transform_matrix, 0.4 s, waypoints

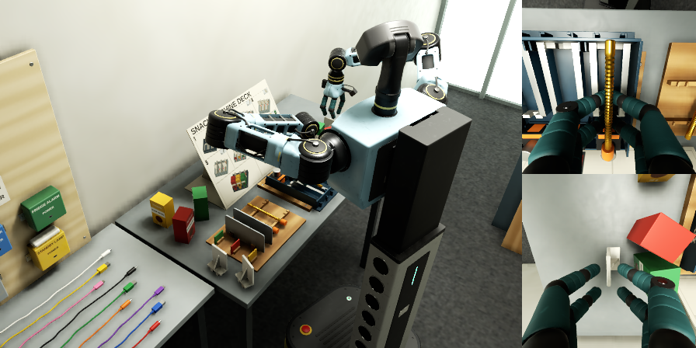R 489 -281 919, 0 0 -100, -26 97 0, 22, tips 18 -19 131, 19 19 131, -19 19 131, -19 -19 131. L 299 46 866, 0 0 -100, -26 97 0, 0, tips 19 4 130, 19 -5 130, -19 -5 129, -19 4 129. Base. Camera -635 978 1948, 61 -49 -63, -62 -78 1
right matrix: -0.965 -0.261 0.003 0.489 -0.261 0.965 -0.001 -0.281 -0.003 -0.001 -1.000 0.919; gripper: 0.022; thumb: 0.018 -0.019 0.131; index: 0.019 0.019 0.131; middle: -0.019 0.019 0.131; ring: -0.019 -0.019 0.131
left matrix: -0.965 -0.261 -0.001 0.299 -0.261 0.965 0.004 0.046 0.000 0.004 -1.000 0.866; gripper: 0.000; thumb: 0.019 0.004 0.130; index: 0.019 -0.005 0.130; middle: -0.019 -0.005 0.129; ring: -0.019 0.004 0.129
base: 0.000 0.000 0.000

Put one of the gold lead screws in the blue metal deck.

right matrix: -0.965 -0.261 0.003 0.489 -0.261 0.965 -0.001 -0.282 -0.003 -0.001 -1.000 0.919
left matrix: -0.965 -0.260 0.001 0.299 -0.260 0.965 0.004 0.046 -0.002 0.004 -1.000 0.857; thumb: 0.019 -0.003 0.126; index: 0.019 0.008 0.123; middle: -0.019 0.007 0.123; ring: -0.019 -0.008 0.123
